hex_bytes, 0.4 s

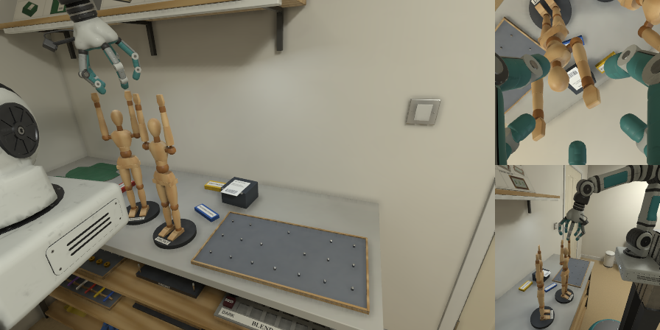R -354 68 737, 14 96 24, 47 -28 84, 83, tips 0 -49 146, 46 -15 146, 29 40 146, -29 40 146, -46 -15 146. Camera 600, -2 41 91, 100 4 0

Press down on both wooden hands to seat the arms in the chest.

64EA298478008008007AD8007C48138587E28198368488197CB8448197B17E3819
